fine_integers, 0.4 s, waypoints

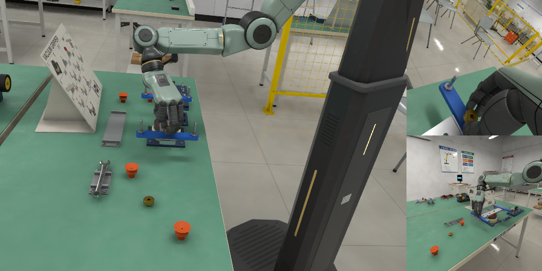R 173 500 922, -4 0 -100, -100 1 4, 19, tips 19 37 149, 31 76 150, 8 75 149, -13 50 70. Base. Camera -645 1004 1432, 69 -54 -48, -56 -82 11
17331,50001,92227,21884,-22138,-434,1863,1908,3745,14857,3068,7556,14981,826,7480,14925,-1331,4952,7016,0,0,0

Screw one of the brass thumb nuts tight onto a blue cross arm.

17261,49898,92162,15568,-27029,-530,408,2140,5497,14343,2941,6650,14710,789,6698,14590,-1332,5134,6746,0,-2,1
